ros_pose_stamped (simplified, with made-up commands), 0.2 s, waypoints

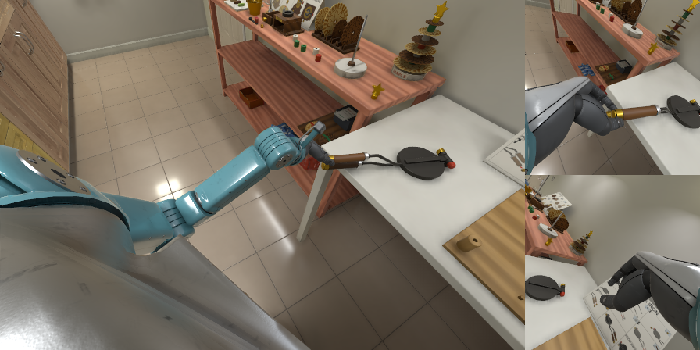R 624 -241 290, 49 11 -87, 84 19 50, 12, tips 15 28 124, 15 67 126, 6 44 74. L 572 151 67, 45 -70 -56, -67 -67 32, 6, tips 15 -32 124, 16 -62 125, 7 -45 63. Base. Head 38 52. Camera 140 46 521, 48 38 -79, 62 -79 0
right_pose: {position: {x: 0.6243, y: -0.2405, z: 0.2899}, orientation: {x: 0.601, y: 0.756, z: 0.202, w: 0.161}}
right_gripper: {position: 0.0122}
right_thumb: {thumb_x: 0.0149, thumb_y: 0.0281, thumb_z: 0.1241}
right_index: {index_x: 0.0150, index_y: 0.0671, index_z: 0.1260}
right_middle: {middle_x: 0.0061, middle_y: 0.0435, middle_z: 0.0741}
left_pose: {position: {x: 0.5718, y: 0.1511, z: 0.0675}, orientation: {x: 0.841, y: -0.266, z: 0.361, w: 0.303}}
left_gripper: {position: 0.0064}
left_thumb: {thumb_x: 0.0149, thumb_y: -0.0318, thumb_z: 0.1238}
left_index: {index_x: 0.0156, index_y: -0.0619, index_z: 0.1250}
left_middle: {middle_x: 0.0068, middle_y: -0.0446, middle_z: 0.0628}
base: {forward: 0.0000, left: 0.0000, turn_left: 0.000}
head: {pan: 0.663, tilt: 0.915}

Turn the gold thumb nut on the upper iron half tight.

right_pose: {position: {x: 0.6240, y: -0.2407, z: 0.2900}, orientation: {x: 0.601, y: 0.756, z: 0.202, w: 0.161}}
right_gripper: {position: 0.0123}
right_thumb: {thumb_x: 0.0149, thumb_y: 0.0280, thumb_z: 0.1248}
right_index: {index_x: 0.0156, index_y: 0.0668, index_z: 0.1260}
right_middle: {middle_x: 0.0060, middle_y: 0.0439, middle_z: 0.0740}
left_pose: {position: {x: 0.5713, y: 0.1508, z: 0.0684}, orientation: {x: 0.836, y: -0.284, z: 0.375, w: 0.282}}
left_gripper: {position: 0.0000}
left_thumb: {thumb_x: 0.0203, thumb_y: -0.0693, thumb_z: 0.1049}
left_index: {index_x: 0.0231, index_y: -0.0262, index_z: 0.1056}
base: {forward: 0.0001, left: -0.0002, turn_left: 0.000}
head: {pan: 0.664, tilt: 0.915}
